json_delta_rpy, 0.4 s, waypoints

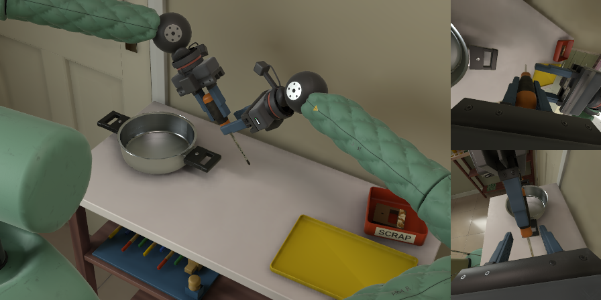R 755 56 188, -4 77 -64, 100 5 0, 55. L 754 95 199, 2 -60 -80, 4 -80 60, 28. Base. Camera -202 -455 972, 68 38 -62, 51 -86 4

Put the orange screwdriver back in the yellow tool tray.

{"right": {"position": {"x": -1.1, "y": 17.2, "z": -14.2}, "rotation": {"roll": 0.1, "pitch": -0.1, "yaw": 0.0}, "grip": 0.46}, "left": {"position": {"x": 0.2, "y": 0.7, "z": -0.1}, "grip": 0.00}}
